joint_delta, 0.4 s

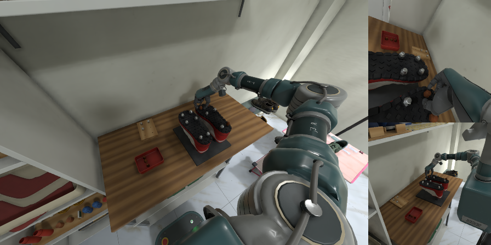R joints 86 75 -98 80 -58 55 123, 540 -399 192, -1 1 -100, 66 75 0, 15, tips 14 26 124, 15 68 125, 6 43 74, -10 40 66, -21 39 59. Torso joints 722. Base. Head -30 49. Camera 121 -45 680, 57 -33 -76, -50 -87 0

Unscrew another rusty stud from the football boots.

R497498504492511514473494t501504500i500495500m500500500r500500500l500500500 B500500500
